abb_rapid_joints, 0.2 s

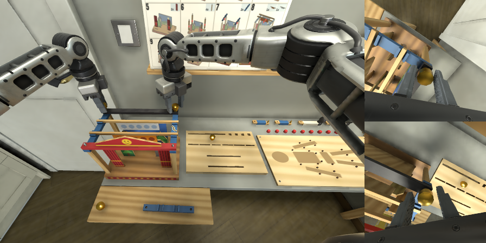R joints 95 11 -103 69 -81 81 -155, 518 -32 246, 0 0 -100, 53 -85 0, 41. L joints 75 33 -68 69 74 -99 134, 555 237 244, 0 0 -100, 98 22 0, 32. Torso joints 479. Base. Head -7 47. Camera 119 -10 592, 68 -8 -73, -12 -99 0
T_ROB_R: MoveAbsJ [95.3,11.2,-102.5,69.4,-81.1,80.8,-154.7], vmax, fine, tool0;
T_ROB_R: g_MoveTo 40.9;
T_ROB_L: MoveAbsJ [75.5,33.5,-67.8,68.9,73.5,-98.6,134.4], vmax, fine, tool0;
T_ROB_L: g_MoveTo 31.6;
Set_torso [479.4];
Set_base [0.0,0.0,0.0];
Set_head [-6.9,47.1];

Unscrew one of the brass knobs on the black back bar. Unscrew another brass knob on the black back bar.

T_ROB_R: MoveAbsJ [95.7,10.9,-103.3,69.0,-80.0,80.5,-129.2], vmax, fine, tool0;
T_ROB_L: MoveAbsJ [77.0,33.9,-70.5,69.0,75.5,-97.3,109.3], vmax, fine, tool0;
T_ROB_L: g_MoveTo 40.9;
Set_base [-0.1,0.0,0.0];
